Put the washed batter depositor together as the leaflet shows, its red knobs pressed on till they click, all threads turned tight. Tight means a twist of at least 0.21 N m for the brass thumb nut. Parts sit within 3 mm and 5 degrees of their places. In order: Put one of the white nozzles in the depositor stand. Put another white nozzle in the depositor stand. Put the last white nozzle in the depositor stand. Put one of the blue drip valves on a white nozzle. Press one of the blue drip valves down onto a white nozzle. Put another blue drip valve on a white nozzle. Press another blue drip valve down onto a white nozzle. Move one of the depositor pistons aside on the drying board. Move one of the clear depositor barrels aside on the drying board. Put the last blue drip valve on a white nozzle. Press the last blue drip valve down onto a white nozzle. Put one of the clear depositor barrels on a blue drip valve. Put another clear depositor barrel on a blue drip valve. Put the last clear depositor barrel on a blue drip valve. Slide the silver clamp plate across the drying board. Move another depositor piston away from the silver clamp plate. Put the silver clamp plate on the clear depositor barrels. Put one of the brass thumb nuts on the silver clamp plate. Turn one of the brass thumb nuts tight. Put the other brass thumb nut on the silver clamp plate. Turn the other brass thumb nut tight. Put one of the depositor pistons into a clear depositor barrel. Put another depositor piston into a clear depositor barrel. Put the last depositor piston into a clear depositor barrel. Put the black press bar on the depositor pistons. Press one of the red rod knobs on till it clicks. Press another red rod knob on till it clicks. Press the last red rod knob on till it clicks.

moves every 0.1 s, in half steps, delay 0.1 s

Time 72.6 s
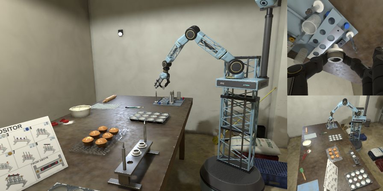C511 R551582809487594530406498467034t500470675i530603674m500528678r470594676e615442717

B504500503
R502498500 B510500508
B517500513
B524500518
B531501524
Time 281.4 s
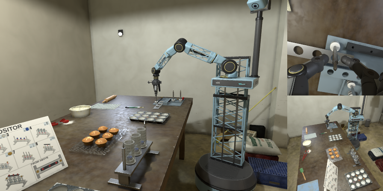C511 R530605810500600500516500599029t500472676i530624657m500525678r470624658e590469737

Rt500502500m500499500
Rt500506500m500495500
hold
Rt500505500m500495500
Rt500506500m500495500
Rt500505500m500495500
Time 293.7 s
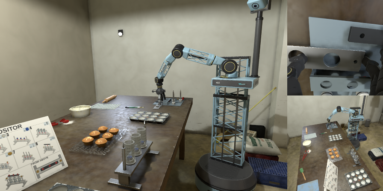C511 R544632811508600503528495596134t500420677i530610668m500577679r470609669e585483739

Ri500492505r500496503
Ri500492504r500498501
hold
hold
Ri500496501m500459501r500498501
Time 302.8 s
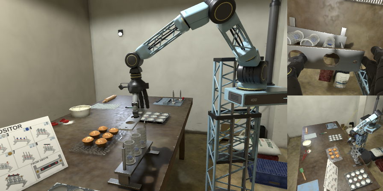C511 R496569500506600500517499598134t500419676i530595676m500576679r470596676e591443480

hold
hold
hold
hold
hold
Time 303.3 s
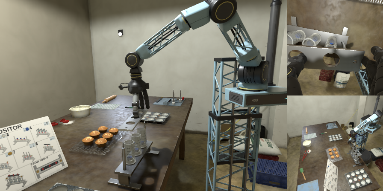C511 R496569499506600500517499599134t500419676i530595676m500576679r470596676e591443478

hold
R500498500498500500500
hold
hold
hold
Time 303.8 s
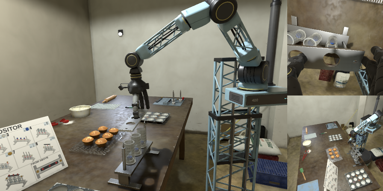C511 R496569498507600500517499599134t500419676i530595676m500576679r470596676e591444478

R504510499498506502500 B500500500
R507524495498510502500
R508536491498514502500
R508540493498514502500
R507538497
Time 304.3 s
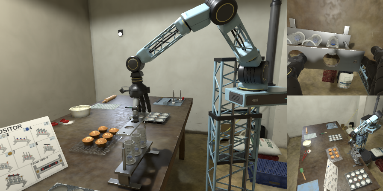C511 R497575497506600499525499597134t500419676i530595676m500576679r470596676e591445476

R504528499498504500500
R502512500
R500502500
hold
hold
R500506500498500502500
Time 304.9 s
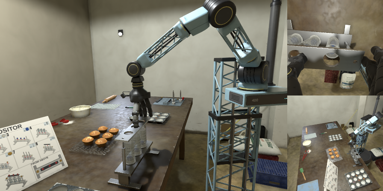C511 R498580497506600499528499596134t500419676i530595676m500576679r470596676e589448475

R502514502
R502514502
R500510500498500502500
R500508500
R502508500
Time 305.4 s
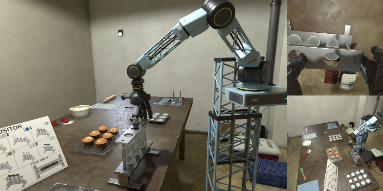C511 R498584497506600499528499596134t500419676i530595676m500576679r470596676e588450475

R502504500
hold
hold
R500504500
R500510500
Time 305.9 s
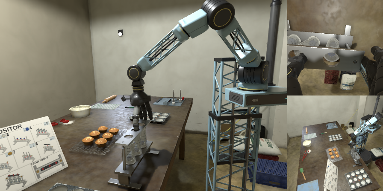C511 R498586497506600499528499596134t500419676i530595676m500576679r470596676e587451475

R500512500
R502512500
R502512500
R500512500
R500506500
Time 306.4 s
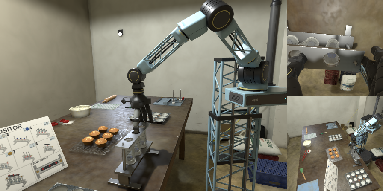C511 R498589497506600499528499596134t500419676i530595676m500576679r470596676e586452474

hold
hold
hold
R500500500500500500500t500524503m500465502
Rt500508502m500488502
Rt500499500m500501500
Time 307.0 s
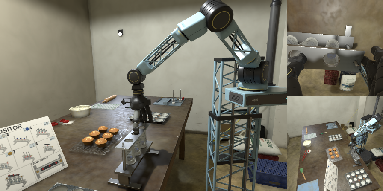C511 R498590497506600500528498596134t500419676i530595676m500576679r470596676e586453474

hold
Rt500499500
Rm500500501
Rt500498501m500502501
Rt500493500i500510495m500507500r500510495
Ri500517491m500507499r500516491
Rt500497500i500517490m500505499r500517490
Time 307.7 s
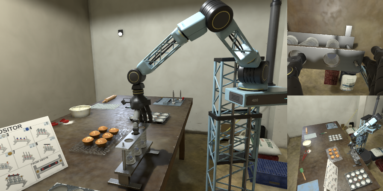C511 R498590497506600499528499596145t500414676i530597675m500582679r470598675e585453474

Ri500516489r500515490
Ri500513490r500512492
Ri500510492m500501500r500509493
Ri500506495r500506495
R502496500
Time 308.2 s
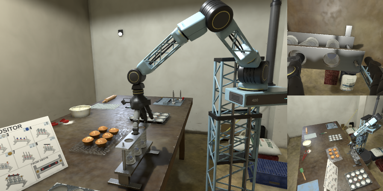C511 R498590497506600499528499596152t500410676i530622659m500587678r470621660e585453474

R502480500r500505496
R500464500
R500458500r500503497
R500464500
R500478500
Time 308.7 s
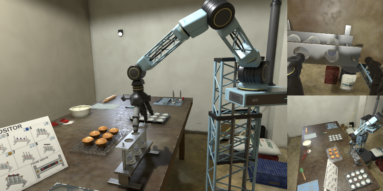C511 R498584497505600499528499596152t500411676i530624657m500587678r470625657e588450475

hold
hold
hold
hold
R500486500500498500500t500501500m500499500
R500472502500496500500t500505500m500495500
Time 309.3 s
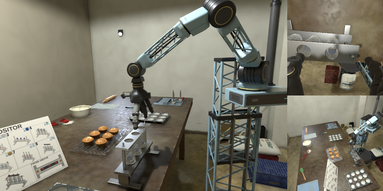C511 R498581497506600499528499596152t500411676i530624657m500587678r470625657e589448475

R497468505500490500500t500508500m500492500
R492476509500482500500t500510500m500490500
R487482512500474500500t500509499m500490499
R487486514500468502500t500508499m500490499
R486486516500468502500t500506500m500490500
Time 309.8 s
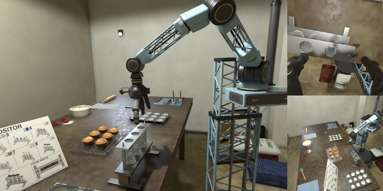C511 R496575499505600500515499599130t500422676i530624657m500575678r470625657e590445478

R486486517500470500500t500506500m500490500
R487488514500472500500t500507500m500489500
R490492510500476500500t500508500m500489500
R494492509500482500500t500508499m500489500
R497494505500488500500t500508499m500489500
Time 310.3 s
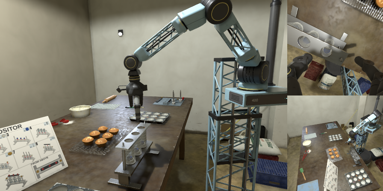C511 R493572502505600501487500599104t500431676i530624657m500559678r470625657e588443483

Rt500508500m500489500
R500500502t500509500m500488500
Rt500510500m500488500
Rt500510500m500488500
Rt500509500m500490500
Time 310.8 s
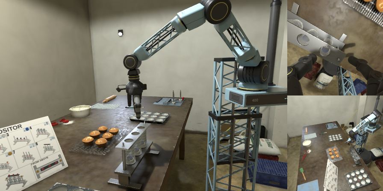C511 R492571503505600501482500598075t500443676i530624657m500541678r470625657e587443484

Rt500510500m500495500
Rt500511500m500496500 B496500497
Rt500512500 B490500490
Rt500512500 B483500483
R499498504t500503500m500494499r500499501 B475500477
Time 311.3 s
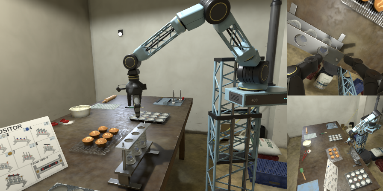C511 R491571507505600501483499599050t500458676i530624657m500531678r470625657e586443487

R500498502t500510498i500495504m500482495r500494505 B468501471
Rt500502500i500501499m500501500r500500501 B462501464
R499500506t500503500 B456502459
B449502454
R501500504i500501499 B444502448
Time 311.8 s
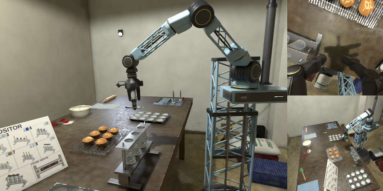C511 R486571546505600501495499600037t500466676i530623658m500527677r470623658e577443514

Rr500501499 B440503443
R502498502 B436504438
B433504436
B430504435
B428504433
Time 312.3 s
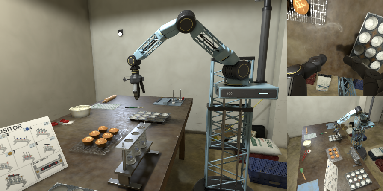C511 R487571618505600500517500599040t500467676i530624657m500530678r470624657e570443567

B427505431
B427505430
B427505431
B428505433
B430505434
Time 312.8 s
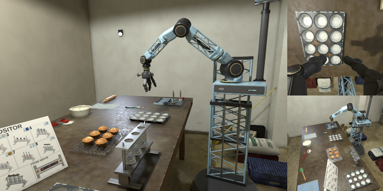C511 R510571700505600498542500591040t500467676i530624657m500530678r470625657e576443630

B432504437
B435504441
B440504443
R502500498502500500500 B445503447
R500500498 B450503454
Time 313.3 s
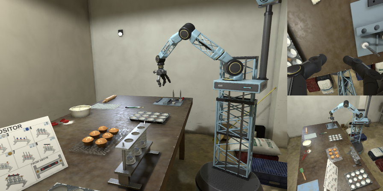C511 R548571768504600497562500578040t500467676i530624657m500530678r470625657e596443684

B455502459
R500498498 B461502464
B468502471
B475501478
R497500495 B482501486
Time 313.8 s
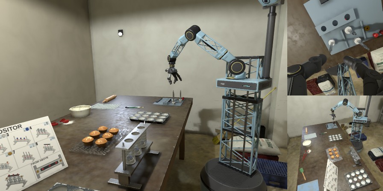C511 R583571809503600497574500567040t500467676i530624657m500530678r470625657e618443718

R495500495 B490501491
hold
hold
hold
hold
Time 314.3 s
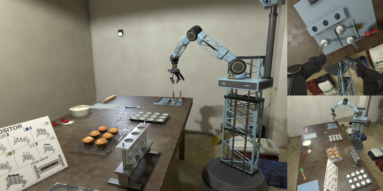C511 R587571812503600497575499566040t500467676i530624657m500530678r470625657e620443721

hold
hold
hold
hold
R501502504500494500500
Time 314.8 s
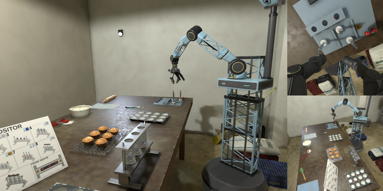C511 R588571813504600497575499566040t500467676i530624657m500530678r470625657e620443721

R504504509500484500500
R505506513500476500500
R506506518500470500500
R508508520502464502500
R509510524502458502500
